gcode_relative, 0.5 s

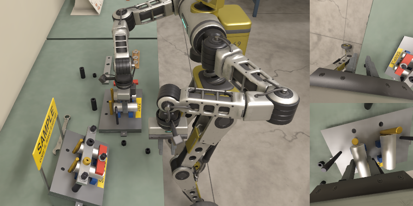R 357 103 64, 0 -8 -100, -10 -99 8, 36. L 240 450 173, 0 0 -100, 100 -10 0, 26. Base. Camera 355 1099 924, -9 -76 -65, -99 12 0

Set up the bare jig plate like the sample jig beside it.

T1 G91 G1 X4.8 Y-0.4 Z-4.6 A0.0 B0.0 C0.0 S25.6
